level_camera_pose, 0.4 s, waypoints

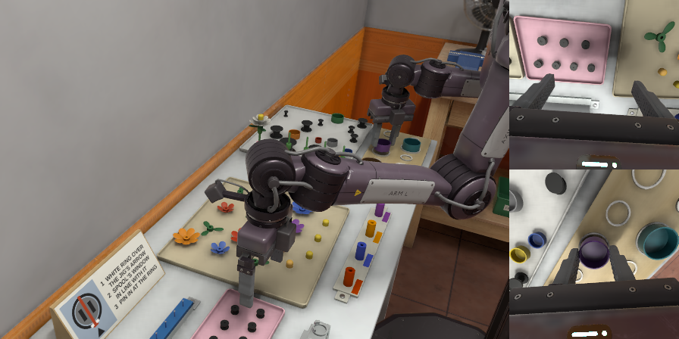R 381 612 1217, -2 100 10, 97 0 22, 42. L 39 571 621, 0 100 0, 43 0 90, 110. Base. Camera 662, 2 51 86, 100 -5 0
R595653554498600510597500522042 L510643405500600500543500590110 B500500500

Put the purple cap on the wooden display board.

R595654554498600510597500522039
